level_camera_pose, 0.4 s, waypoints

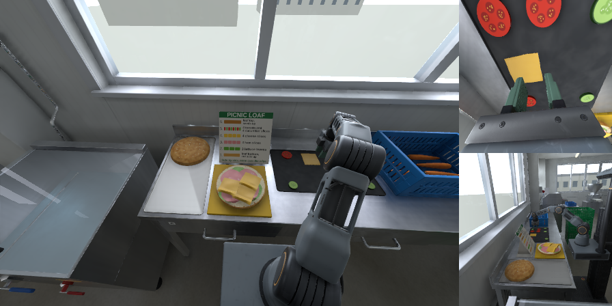R 465 556 542, 1 100 2, -5 2 -100, 34. Base. Camera 648, 0 72 70, 100 0 0
R616639386501600502495502400034 B500500500

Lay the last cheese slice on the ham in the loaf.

R613657387501600502496502400034
